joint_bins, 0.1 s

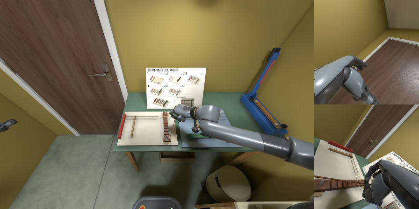R joints 33 70 -61 121 35 -23 28, 552 -109 111, 22 19 -96, 62 73 29, 0, tips 17 39 108, 24 52 109, 6 44 66, -13 41 59. L joints -64 18 43 139 -104 -12 -121, 340 483 393, 99 -10 10, -8 -97 -24, 96, tips 17 13 122, 29 -106 123, 6 -107 125, -18 -107 121. Torso joints 712. Base. Head 0 46. Camera 156 -1 649, 69 0 -73, 0 -100 0

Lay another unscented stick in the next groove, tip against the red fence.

105 103 143 126 93 117 144 0 128 128 128 128 128 128 128 128 128 128 128 128 128 128 128 128 128 128 128 255 128 128 128 128 128 128 128 128 128 128 128 128 128 128 128 128 128 128
